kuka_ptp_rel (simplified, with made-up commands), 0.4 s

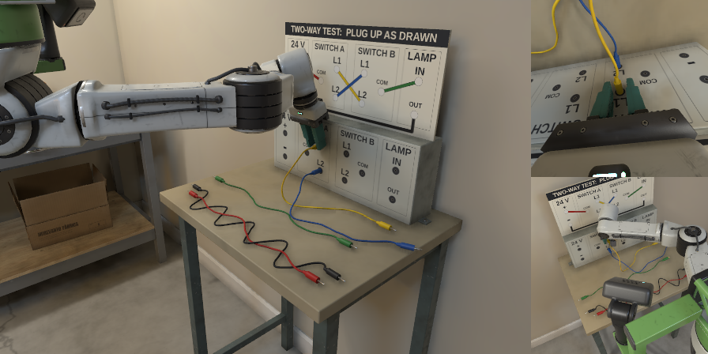R joints 33 89 -92 85 73 -76 54, 1022 25 137, 35 -1 -94, 0 100 -1, 26. Torso joints 408. Base. Camera 249 -712 499, 58 71 -40, 77 -63 -2

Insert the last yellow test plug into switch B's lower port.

PTP_REL {A1 0.88, A2 0.50, A3 0.42, A4 1.98, A5 -0.02, A6 -1.13, A7 2.15}
GRIP(26.2)
